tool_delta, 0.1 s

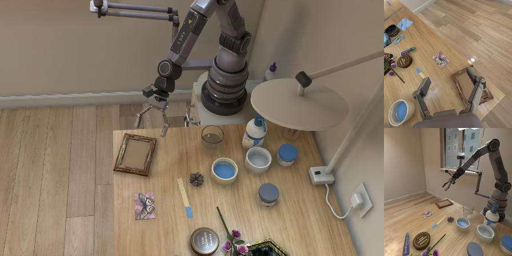R -52 1034 793, -27 70 -67, -93 -1 36, 77. Camera 1232, 6 79 62, 100 -8 0

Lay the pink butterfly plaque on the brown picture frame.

R500490556514498490500
